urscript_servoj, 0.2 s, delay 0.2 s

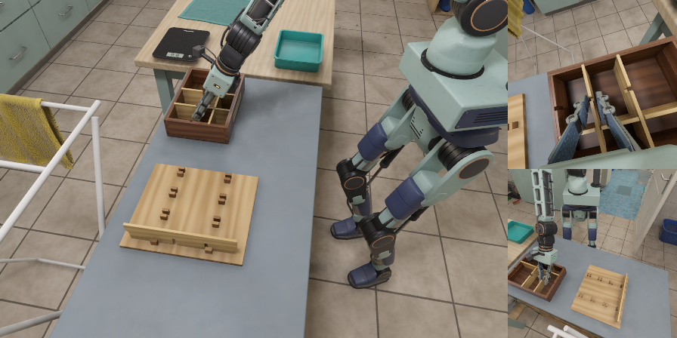R joints 16 53 9 95 -74 12 78, 667 -133 48, 44 -17 -88, -34 -94 1, 20. Torso joints 411. Base. Camera 663 674 720, -13 -64 -76, -98 17 2
servoj([0.2801, 0.9311, 0.1563, 1.6655, -1.2838, 0.2038, 1.3591])
rq_move(219)
set_torso([0.411])
set_base([0.000, 0.000, 0.0000])

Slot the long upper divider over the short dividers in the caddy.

servoj([0.2863, 0.9273, 0.1644, 1.6668, -1.2774, 0.2095, 1.3493])
rq_move(200)
set_base([0.000, 0.000, 0.0003])
